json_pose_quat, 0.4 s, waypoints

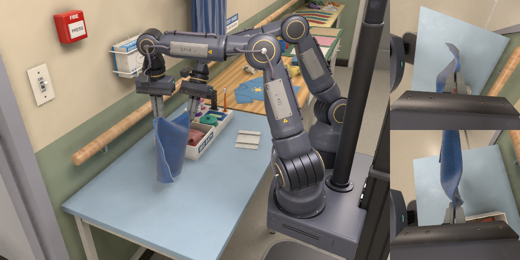R 487 106 256, 0 46 -89, 100 -1 0, 3. L 498 267 341, 0 0 -100, 96 29 0, 4. Base. Camera -128 1002 830, 48 -72 -50, -84 -53 -4
{"right": {"position": [0.487, 0.106, 0.256], "rotation": [0.166, -0.689, -0.685, -0.168], "gripper": 0.003}, "left": {"position": [0.498, 0.267, 0.341], "rotation": [0.001, 0.595, 0.804, 0.000], "gripper": 0.004}, "base": [0.000, 0.000, 0.000]}

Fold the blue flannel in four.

{"right": {"position": [0.491, 0.100, 0.263], "rotation": [0.124, -0.693, -0.699, -0.125], "gripper": 0.000}, "left": {"position": [0.499, 0.275, 0.327], "rotation": [0.001, 0.481, 0.877, -0.001], "gripper": 0.000}}
